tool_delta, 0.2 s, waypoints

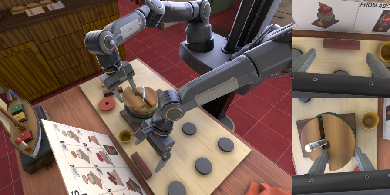R -90 462 438, 26 97 -6, -79 17 -59, 57. L -15 554 235, -32 92 -22, -57 0 82, 110. Camera 640, -3 74 67, 100 4 0

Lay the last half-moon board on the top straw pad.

R498499500500500500490 L500500500500500500500
